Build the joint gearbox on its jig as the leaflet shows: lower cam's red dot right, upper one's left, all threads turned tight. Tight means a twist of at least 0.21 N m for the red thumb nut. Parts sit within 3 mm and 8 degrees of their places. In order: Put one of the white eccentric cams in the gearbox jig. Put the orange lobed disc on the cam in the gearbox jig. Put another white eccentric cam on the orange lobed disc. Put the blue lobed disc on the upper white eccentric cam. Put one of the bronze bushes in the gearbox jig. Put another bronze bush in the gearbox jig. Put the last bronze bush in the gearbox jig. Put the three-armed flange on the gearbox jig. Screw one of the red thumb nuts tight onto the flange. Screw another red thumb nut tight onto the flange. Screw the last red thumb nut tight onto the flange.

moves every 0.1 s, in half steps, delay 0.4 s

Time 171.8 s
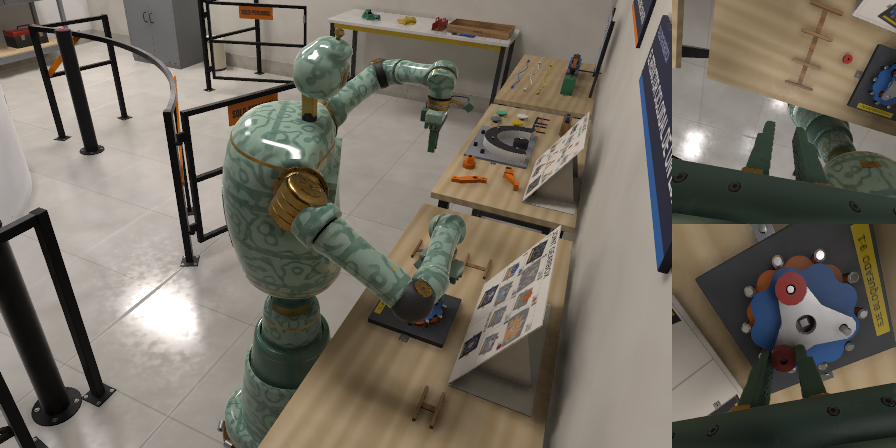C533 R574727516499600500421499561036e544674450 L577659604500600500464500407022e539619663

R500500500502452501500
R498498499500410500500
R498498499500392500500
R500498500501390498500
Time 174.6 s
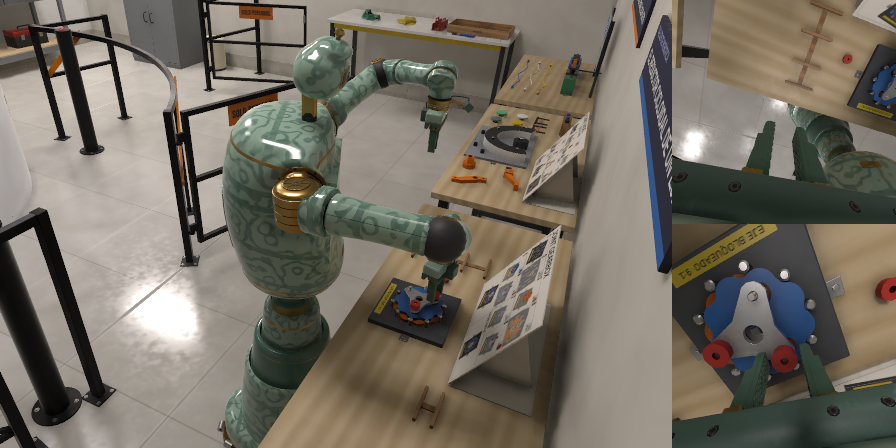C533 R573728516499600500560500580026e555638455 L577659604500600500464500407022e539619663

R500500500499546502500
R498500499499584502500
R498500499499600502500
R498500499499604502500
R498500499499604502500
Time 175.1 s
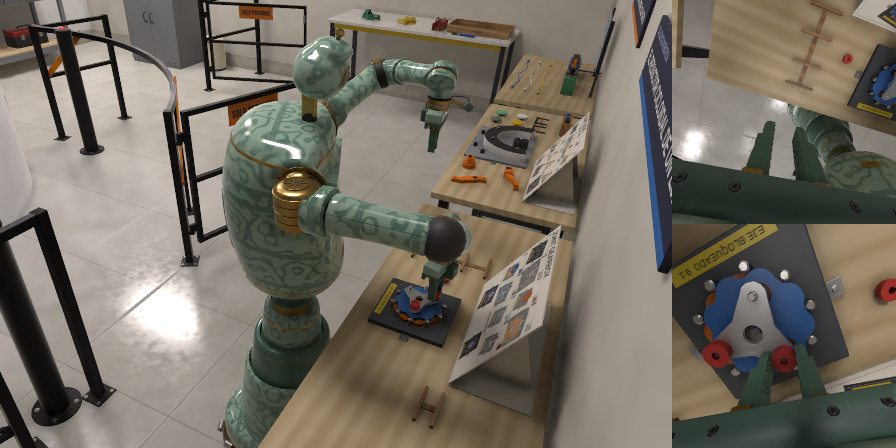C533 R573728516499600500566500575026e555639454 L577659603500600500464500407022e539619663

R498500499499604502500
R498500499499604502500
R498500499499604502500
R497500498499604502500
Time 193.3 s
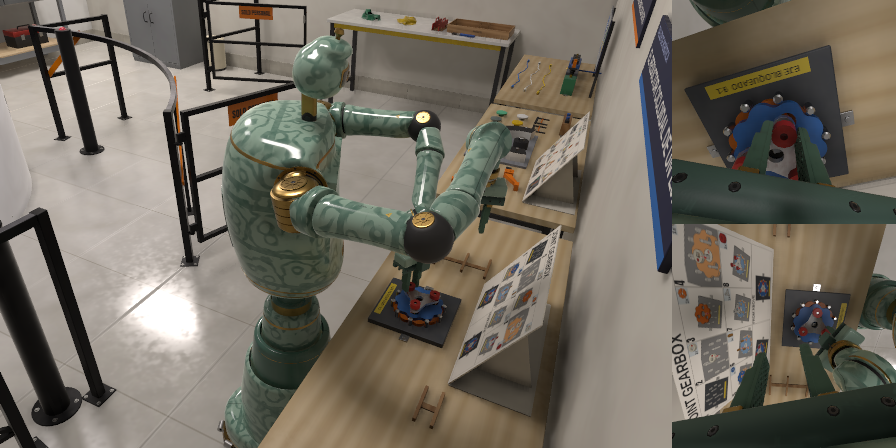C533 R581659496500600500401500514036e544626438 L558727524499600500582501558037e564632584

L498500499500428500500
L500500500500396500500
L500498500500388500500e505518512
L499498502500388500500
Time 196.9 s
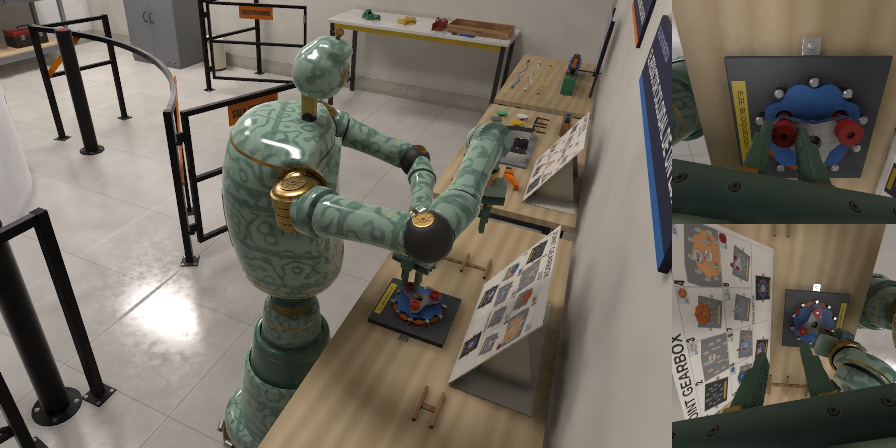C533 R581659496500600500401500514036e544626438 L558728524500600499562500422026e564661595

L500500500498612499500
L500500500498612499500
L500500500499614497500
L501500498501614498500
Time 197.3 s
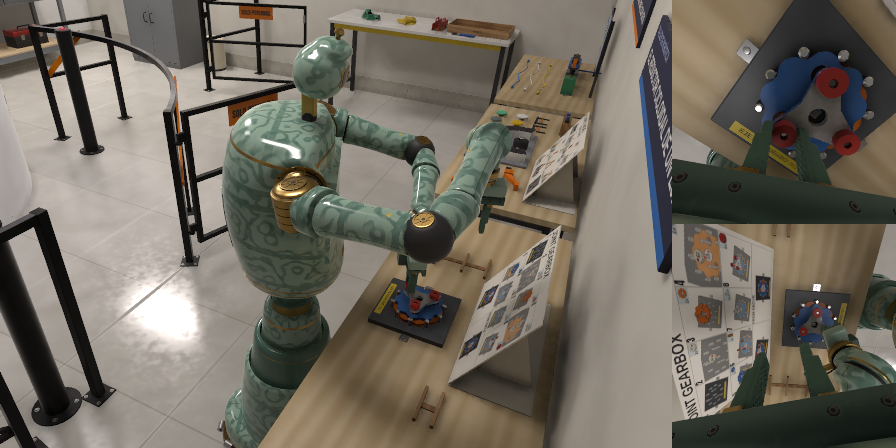C533 R581659496500600500401500514036e544626438 L558728524500600500480500402026e565654593

L501500498500614500500
L501500498498612499500
L500500500498612499500
L501500498500614500500
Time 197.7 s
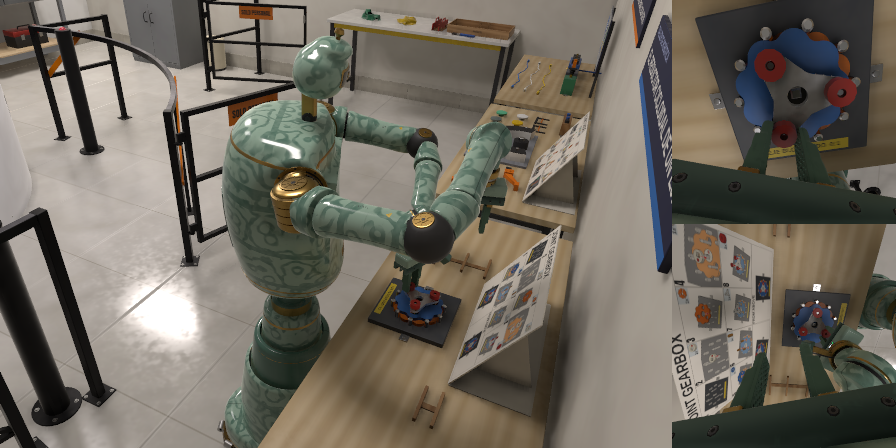C533 R581659496500600500401500514036e544626438 L558728524500600500412500453026e566647591

L501500498501614498500
L501500498499612497500
L501500498498612499500
L500500500498614499500
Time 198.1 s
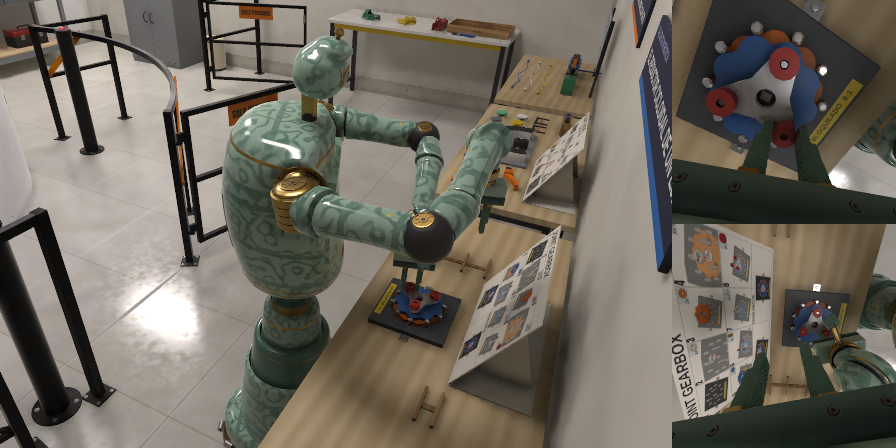C533 R581659496500600500401500514036e544626438 L558728524499600500407499537026e566641588

L500500500499614497500
L501500498499612497500
L501500498500612500500e498492495
L501500498500614500500
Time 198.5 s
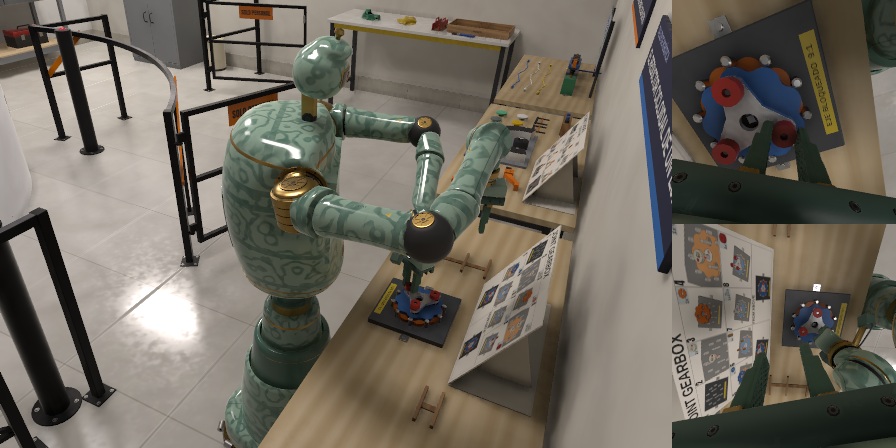C533 R581659496500600500401500514036e544626438 L558728524499600500468500595026e565636586

L500500500500614500500
L500500500498588499500
L500500500498540499500
L500500500500510500500
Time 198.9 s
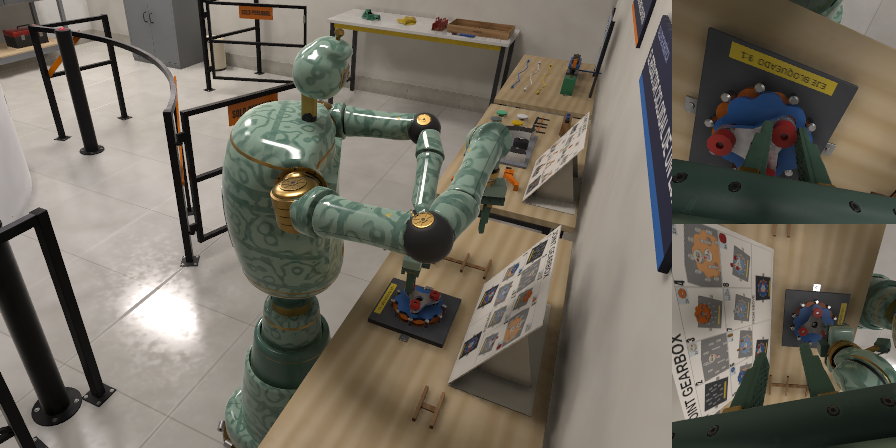C533 R581659496500600500401500514036e544626438 L558728524499600500552501585026e565634584

hold
hold
hold
L500500500500500500510
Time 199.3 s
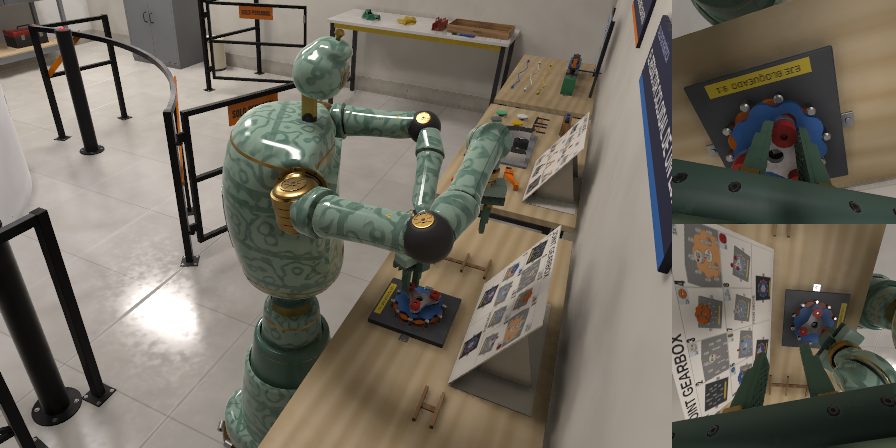C533 R581659496500600500401500514036e544626438 L558728524499600499581501558026e564632584

hold
hold
hold
L498498499500474500500
L498498499500426500500
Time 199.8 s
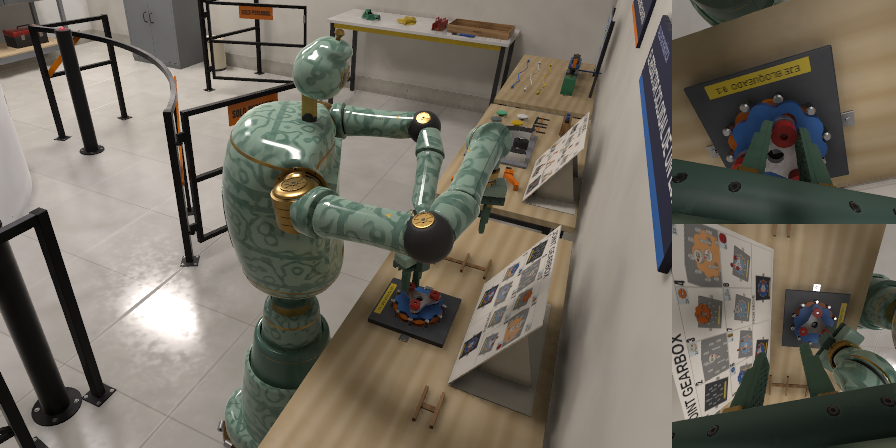C533 R581659496500600500401500514036e544626438 L558728524500600499582501558036e564632584

L500500500500396500500
L499500502500388500500
L500498500500386500500
L500498500500386500500
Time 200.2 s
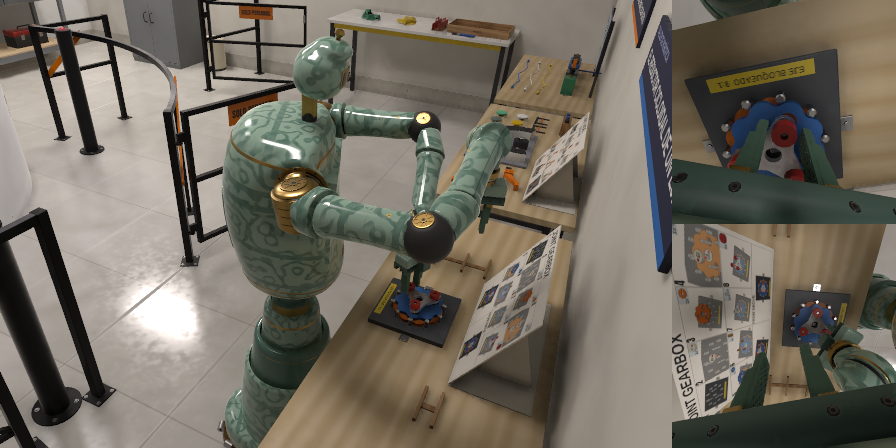C533 R581659496500600500401500514036e544626438 L558728524500600500564501577036e565633584

L500500500500386500500
L497500501500388500500
L497500501498388499500e503524511
L500498500498386499500
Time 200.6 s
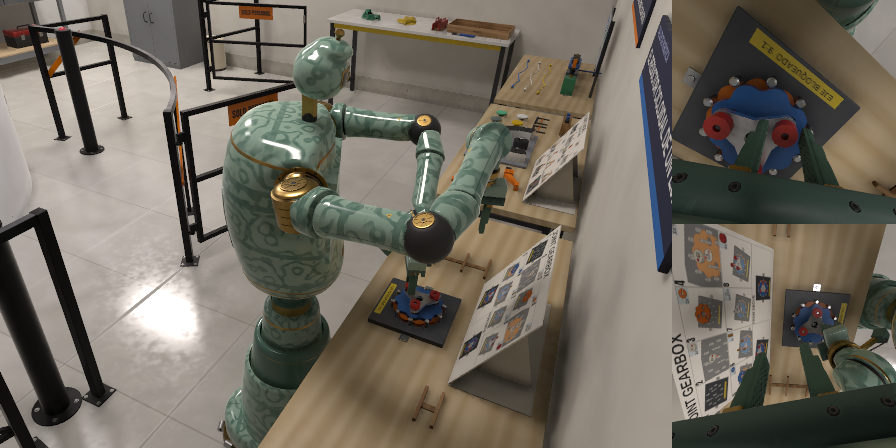C533 R581659496500600500401500514036e544626438 L558728524500600500482500598036e565636586

L500500500500386500500
L500500500500388500500
L497500501500388500500
L497498501500386500500
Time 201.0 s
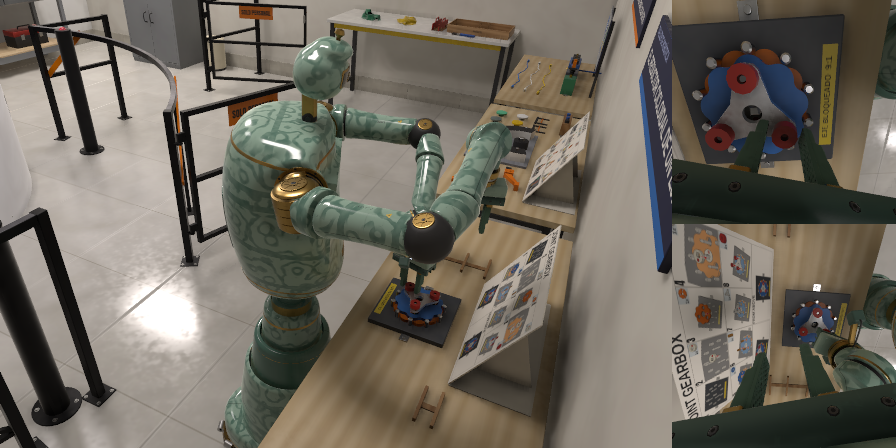C533 R581659496500600500401500514036e544626438 L558728524500600499413500549036e566641588

L499500502500386500500
L500500500500388500500e498534512
L500500500500388500500
L499500502500386500500
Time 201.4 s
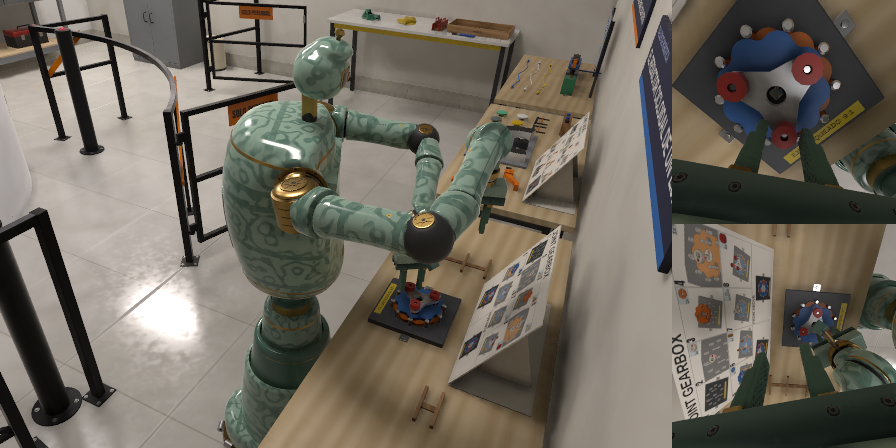C533 R581659496500600500401500514036e544626438 L558728524500600500406500465036e566645590

L498500499500386500500
L498500499500388500500
L500500500500388500500
L499498502500388500500
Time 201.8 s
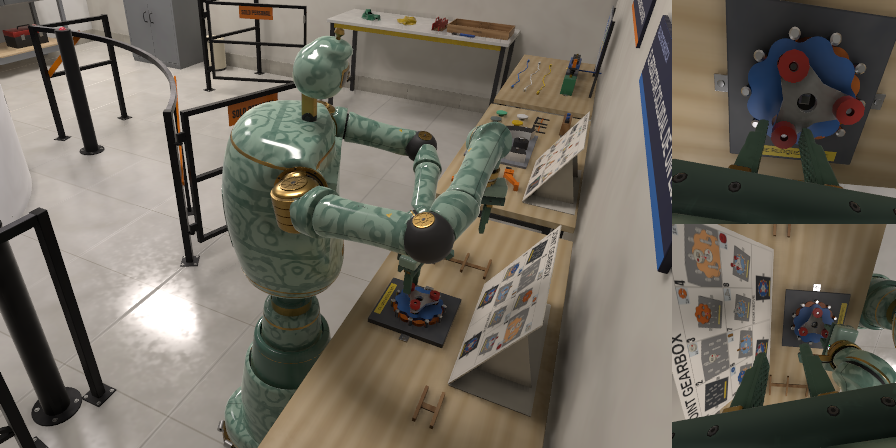C533 R581659496500600500401500514036e544626438 L558728524500600499467499406036e566653593

L497498501500388500500
L498500499500386500500
L500502500502412501500
L499500502500460500500
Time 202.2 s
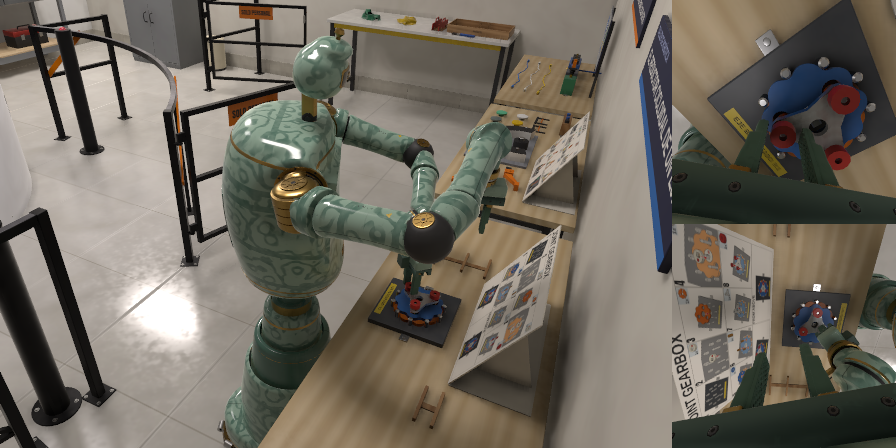C533 R581659496500600500401500514036e544626438 L558728524500600499550499414036e564660595

L498498499500492500464
L498500499500500500500
L500500500
hold
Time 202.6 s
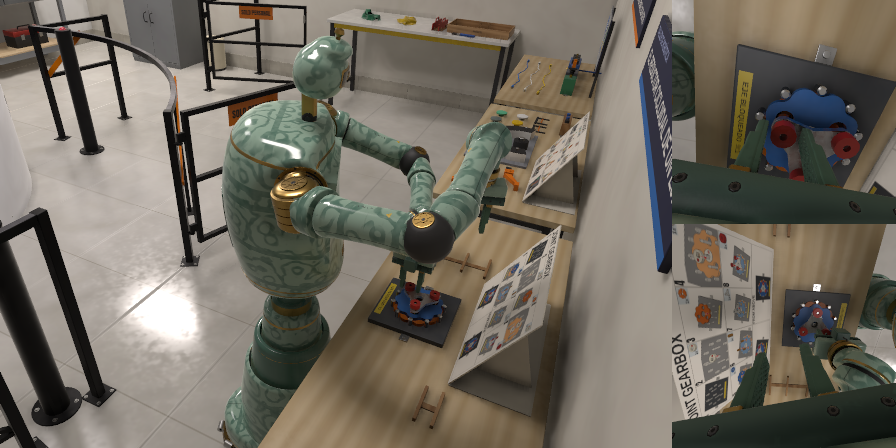C533 R581659496500600500401500514036e544626438 L558728524500600499591500459036e563665596

L500500500500526500500
L500500500501574498500
L500500500501604498500
L500500500501612498500
L500500500501612498500
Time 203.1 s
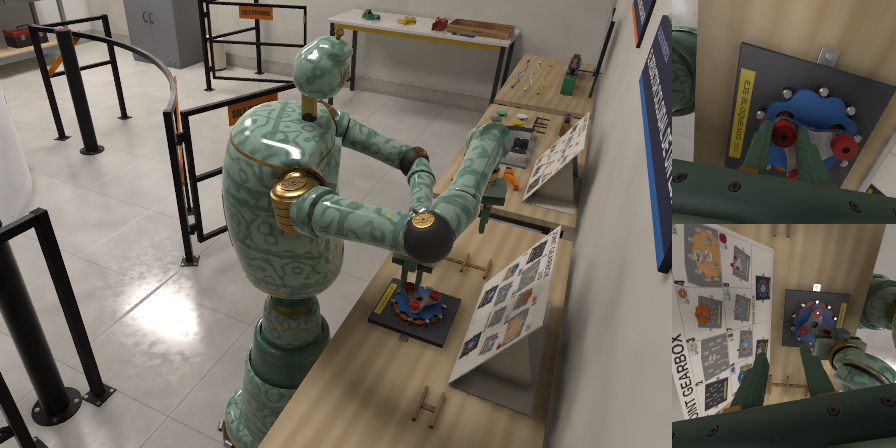C533 R581659496500600500401500514036e544626438 L558728524500600499590500457026e563664596

L500500500498612499500
L500500500498614499500
L500500500499614497500
L500500500499614497500
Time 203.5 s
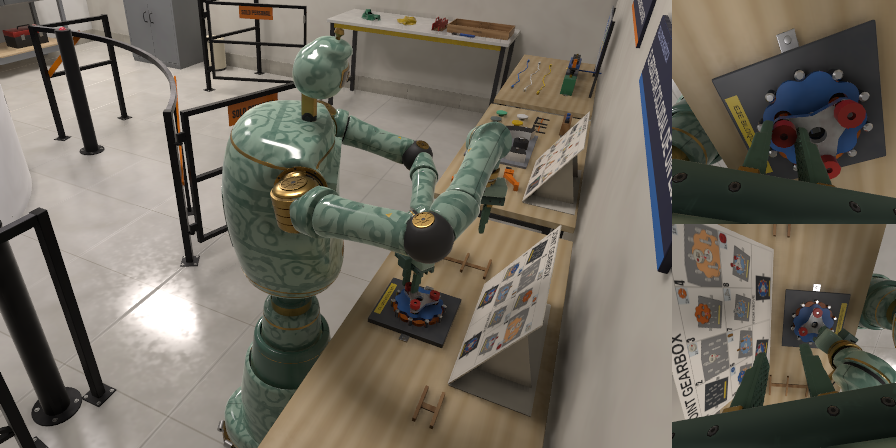C533 R581659496500600500401500514036e544626438 L558728524499600500534500406026e565657594

L500500500500612500500
L500500500500612500500
L500500500500614500500
L500500500501614498500
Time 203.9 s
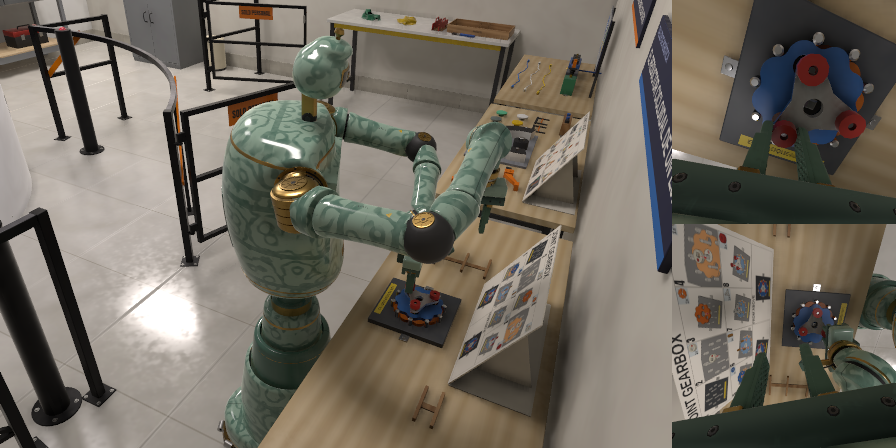C533 R581659496500600500401500514036e544626438 L558728524500600499449499414026e566649592

L500500500499614497500
L501500498498612499500e499484493
L501500498500612500500
L500500500501614498500
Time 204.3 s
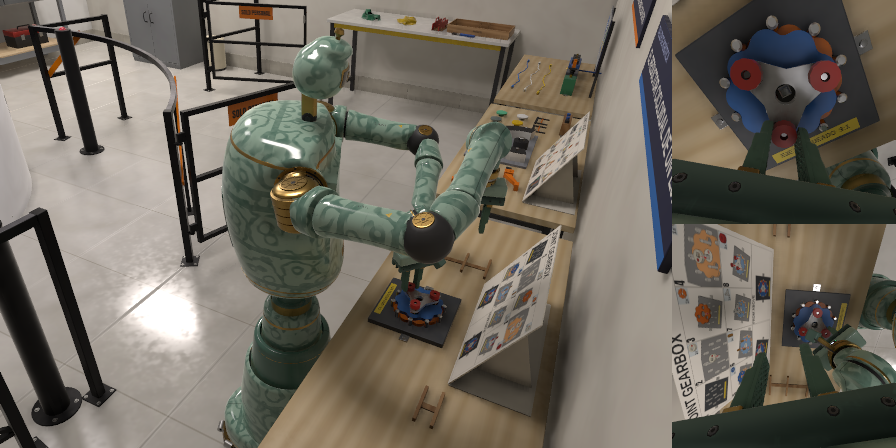C533 R581659496500600500401500514036e544626438 L558728524499600500401499483026e566643589

L500500500501614498500
L500500500500612500500
L501500498500612500500
L501500498498614499500
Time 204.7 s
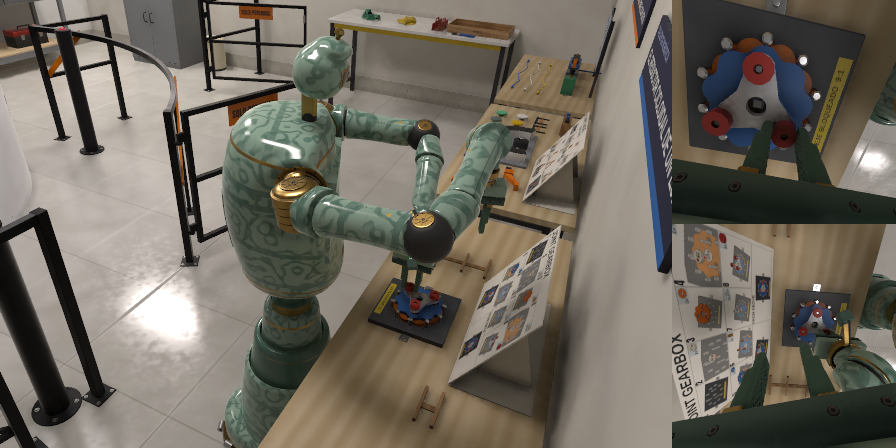C533 R581659496500600500401500514036e544626438 L558728524499600500424500565026e566639587

L501500498498614499500
L500500500499614497500
L500500500499614497500
L501500498500586500500
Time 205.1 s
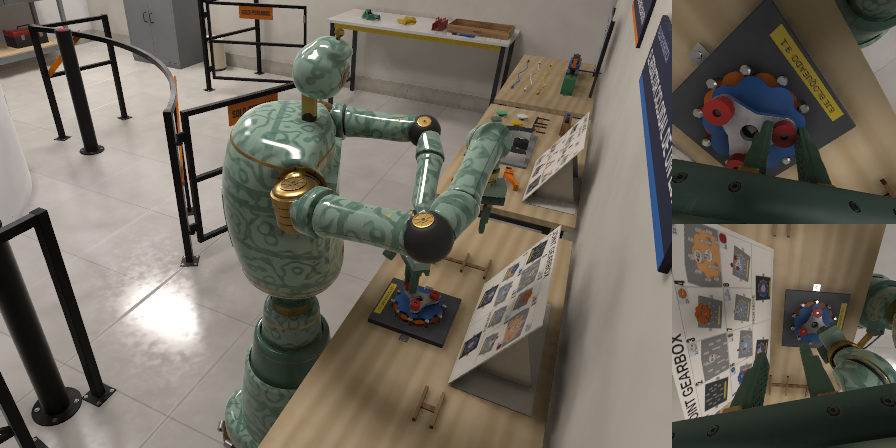C533 R581659496500600500401500514036e544626438 L558728524499600500500500600026e565635585

L501500498500540500500
hold
hold
L500500500500500500510
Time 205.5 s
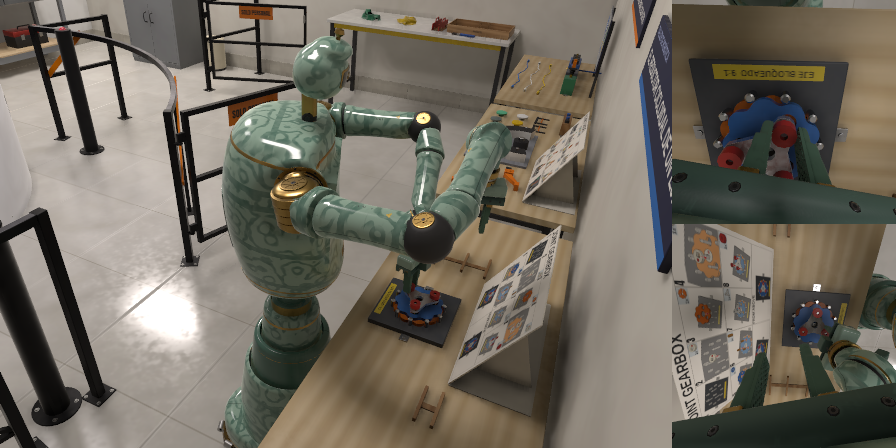C533 R581659496500600500401500514036e544626438 L558728524500600499575501566026e564632583

hold
hold
hold
L498498499500492500500
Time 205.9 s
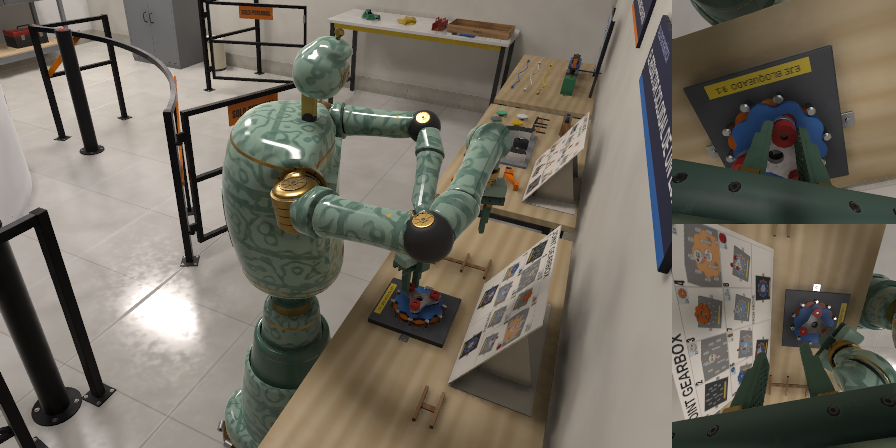C533 R581659496500600500401500514036e544626438 L558728524500600499581501558027e564632583

L498500499500452500500
L500500500500410500500
L500500500500392500500
L499500502500388500500e504518509
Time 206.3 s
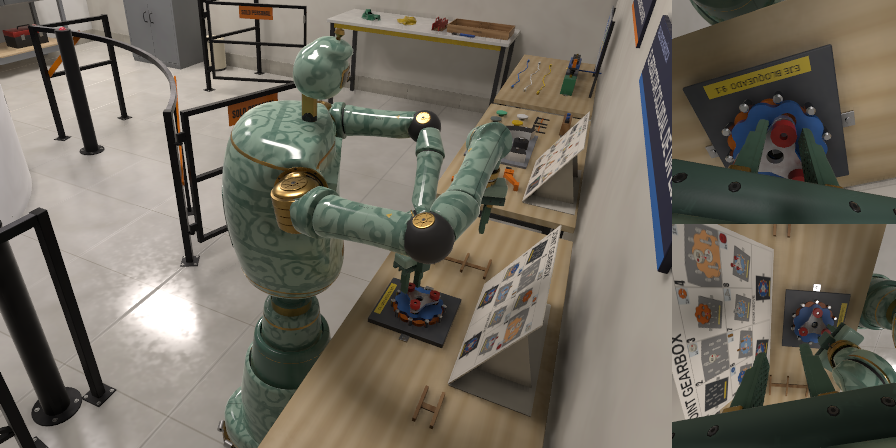C533 R581659496500600500401500514036e544626438 L558728524499600500581501559036e564632583

L499498502500388500500
L500498500500390500500
L500500500500390500500
L498500499498388499500
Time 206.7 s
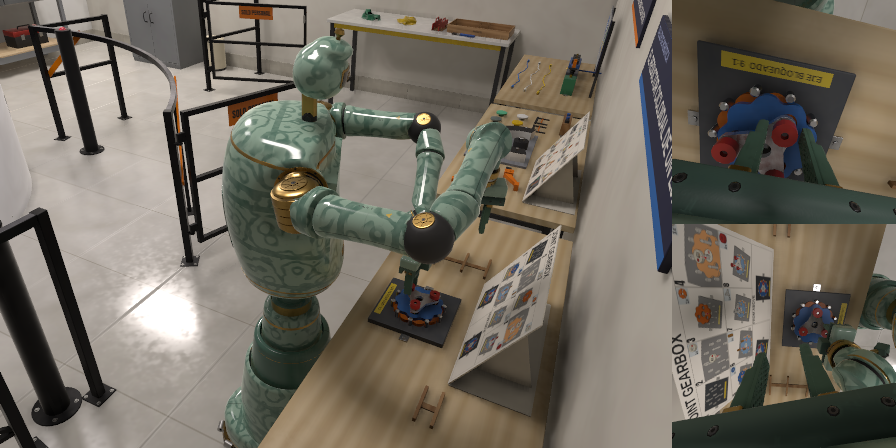C533 R581659496500600500401500514036e544626438 L558728524500600500527500596036e565635585

L497500501498388499500
L499498502500390500500
L500500500500390500500e502528513
L498500499500388500500
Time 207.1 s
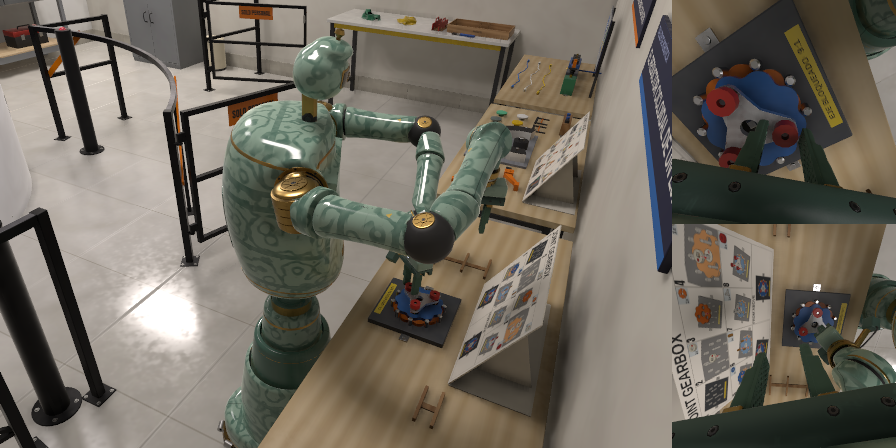C533 R581659496500600500401500514036e544626438 L558728524500600500445500583036e565638587

L499500502500388500500
L500498500500390500500
L498498499500390500500
L497500501500388500500
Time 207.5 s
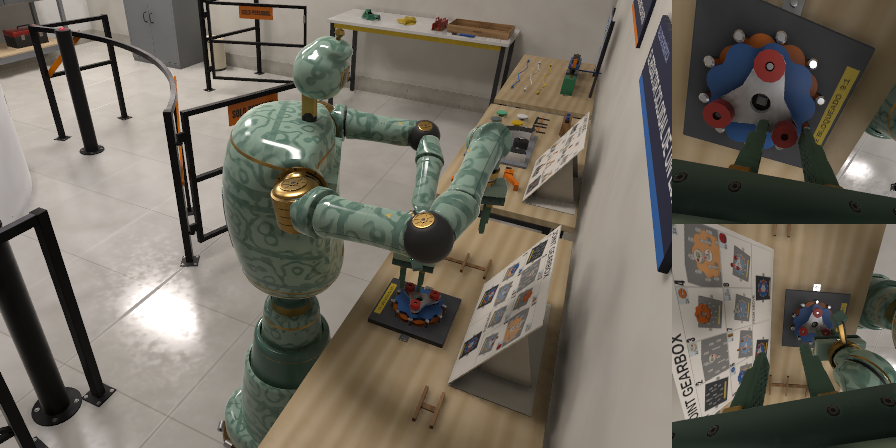C533 R581659496500600500401500514036e544626438 L558728524500600500401500513036e566644589

L500500500500388500500
L500500500500390500500
L499500502500390500500
L497500501500388500500
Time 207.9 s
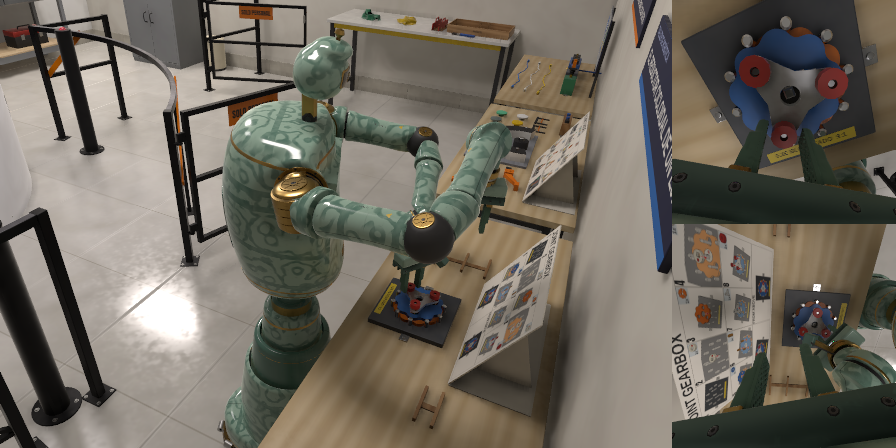C533 R581659496500600500401500514036e544626438 L558728524500600500425500433036e566649592

L498500499500388500500
L500500500500398500500
L499500502500438500500
L497500501500480500464
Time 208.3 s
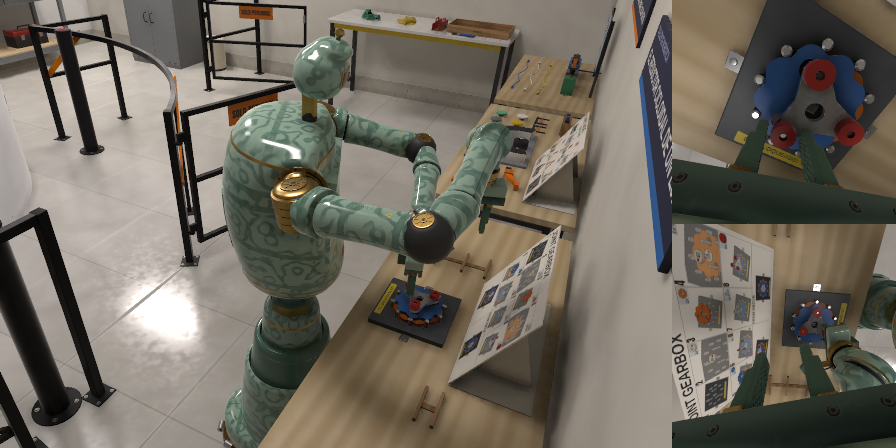C533 R581659496500600500401500514036e544626438 L558728524500600499502499400036e565656594

hold
L498498499500500500500
hold
L500498500500508500500
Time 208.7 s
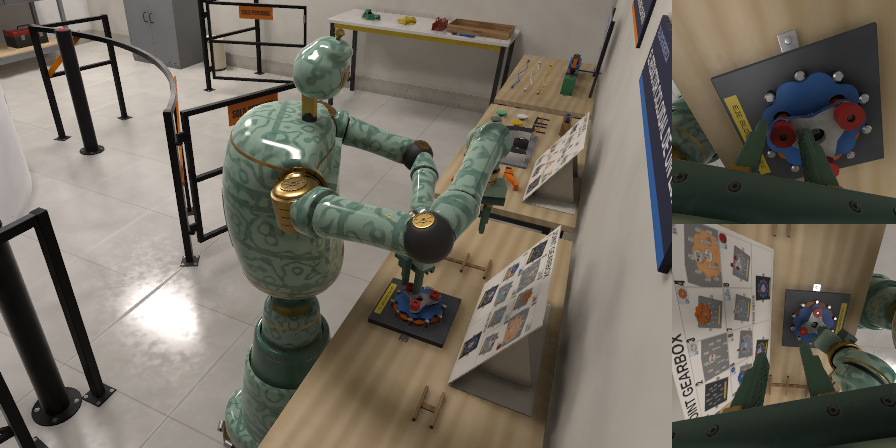C533 R581659496500600500401500514036e544626438 L558728524500600499558499419034e564660595

L500498500500546500500
L498498499501584498500
L498498499501600498500
L498498499500604500500
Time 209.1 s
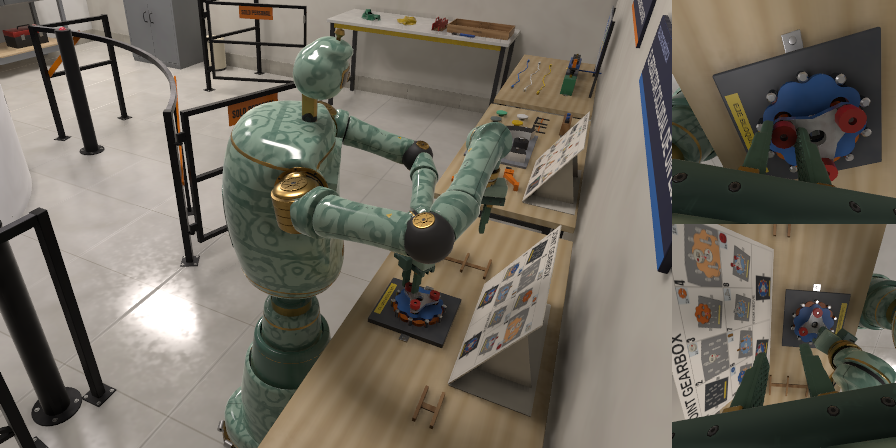C533 R581659496500600500401500514036e544626438 L558728524500600499557500418026e564659595

L500498500500604500500
L500498500501604498500
L500498500501604498500
L500500500500604500500
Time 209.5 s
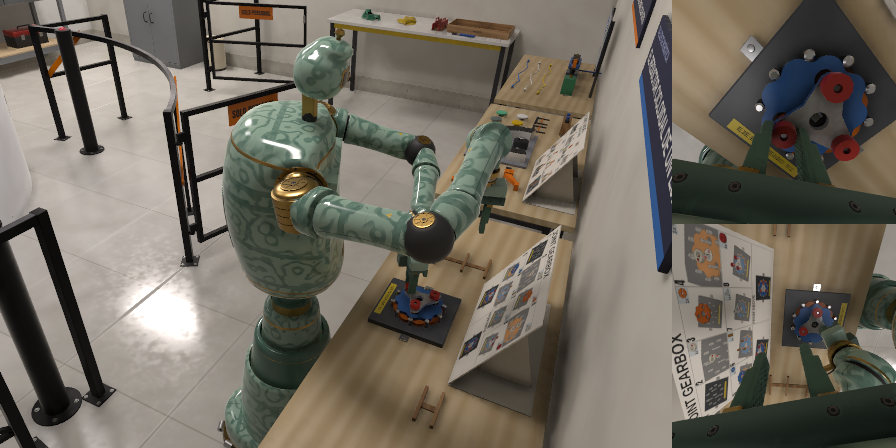C533 R582659496500600500401500514036e544626438 L558728524500600499489499401026e566653593

L500500500498604499500
L500500500498604499500
L500500500501604498500
L500500500501604498500
